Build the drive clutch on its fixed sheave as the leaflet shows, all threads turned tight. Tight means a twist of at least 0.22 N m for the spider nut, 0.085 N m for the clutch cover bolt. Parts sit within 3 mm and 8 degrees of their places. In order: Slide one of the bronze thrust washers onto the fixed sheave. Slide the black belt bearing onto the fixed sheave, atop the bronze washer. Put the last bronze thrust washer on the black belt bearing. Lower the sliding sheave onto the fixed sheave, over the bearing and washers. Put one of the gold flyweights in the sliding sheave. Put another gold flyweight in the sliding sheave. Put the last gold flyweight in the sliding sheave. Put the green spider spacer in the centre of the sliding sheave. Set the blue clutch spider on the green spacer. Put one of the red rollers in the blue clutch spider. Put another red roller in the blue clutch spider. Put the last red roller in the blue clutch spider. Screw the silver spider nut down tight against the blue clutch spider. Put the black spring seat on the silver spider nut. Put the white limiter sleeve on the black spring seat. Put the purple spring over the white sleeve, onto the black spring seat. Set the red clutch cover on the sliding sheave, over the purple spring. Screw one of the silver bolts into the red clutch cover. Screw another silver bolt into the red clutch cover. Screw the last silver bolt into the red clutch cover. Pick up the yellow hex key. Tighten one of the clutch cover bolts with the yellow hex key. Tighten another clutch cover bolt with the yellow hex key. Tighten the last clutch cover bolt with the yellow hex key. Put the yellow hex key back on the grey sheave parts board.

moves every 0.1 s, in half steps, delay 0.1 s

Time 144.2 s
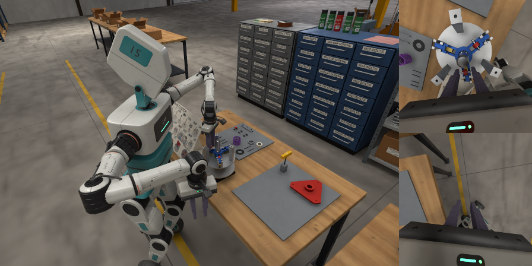C534 R492693396500600500404500473030e423625364 L506710525500600500455500411037e504626598

L500506498500498500500
L500514496500496500500
L500518498
L500518500500498498500
L500516500
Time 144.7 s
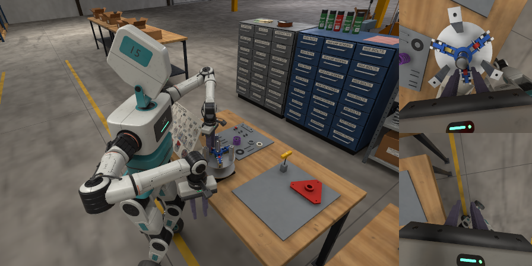C534 R492693396500600500404500473030e423625364 L506713524500600500456500410037e505627597

L500514500500500500510
L500508500500500500509
hold
hold
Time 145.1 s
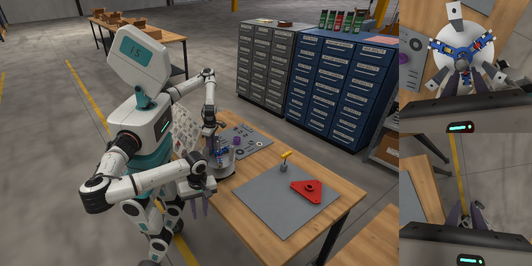C534 R492693396500600500404500473030e423625364 L506716524500600500457500410046e506628597

hold
hold
L500484500
L500462500
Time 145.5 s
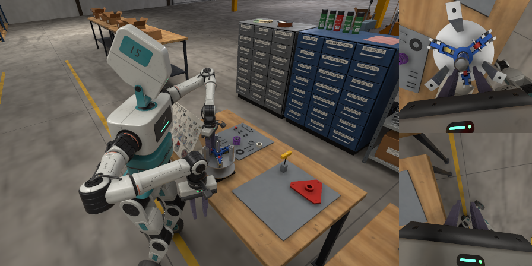C534 R492693396500600500404500473030e423625364 L506716524501600500457500410046e506628597

L500436500e485468508
L500414502e479460511
L508400513500502502500e472464519
L514400531500504502500e463472531
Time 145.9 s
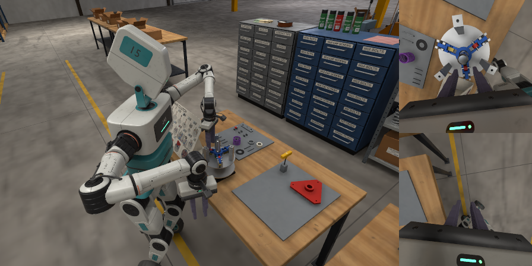C534 R492693396500600500404500473030e423625364 L506702525501600500457500410046e502622599

L527430561500510500500
L541470588502514500500
L548510599502514502500
L550536601502516502500
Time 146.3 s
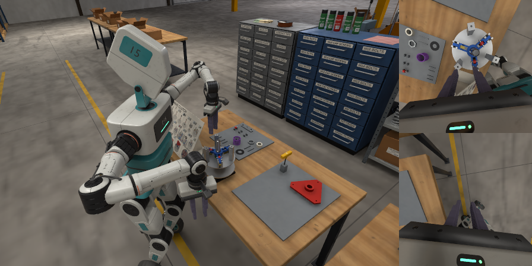C534 R492693396500600500404500473030e423625364 L512687537501600499451500413046e492622610

L549548603502516500500
L549550603502514500500
L548550601502514500500
L548552601502516500500
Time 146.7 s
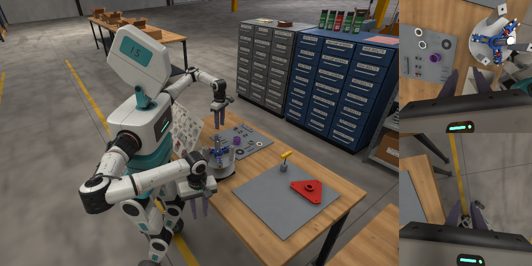C534 R492693396500600500404500473030e423625364 L524697562500600499440499420046e479637623

L546552601502516500500
L547550603502516498503
L549550603502514498500
L548550601504514500500
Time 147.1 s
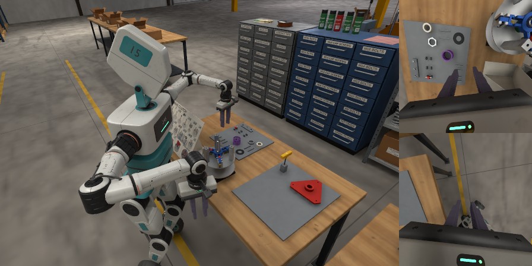C534 R492693396500600500404500473030e423625364 L533706581500600499432499427046e473641626

L548550601504516500500
L548550601502516498500
L549550603502516498500e513496492
L548552601502516498500e526494485
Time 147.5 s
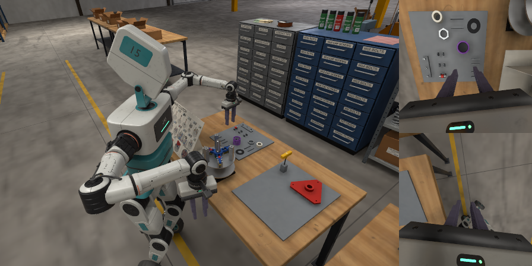C534 R492693396500600500404500473030e423625364 L543717602499600499424499435049e473643627

L546554599502514498500e538494481
L543554594504514500500
L535552574504512498500
L524550551504508498500
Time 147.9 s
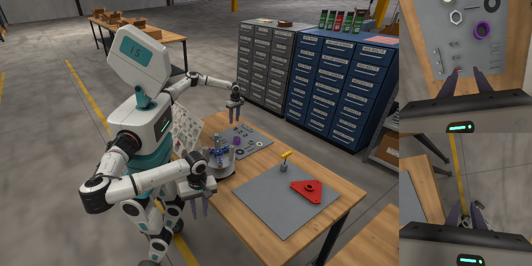C534 R492693396500600500404500473030e423625364 L553728623499600499417498444049e481642622

L513538529
L505524511
L500512504
L500504500500500500500
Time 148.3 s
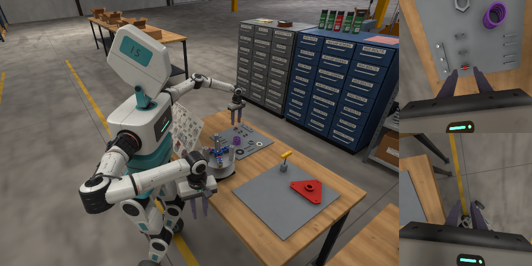C534 R492693396500600500404500473030e423625364 L557736631500600500415500447049e487644619

hold
L500500500
hold
hold
hold
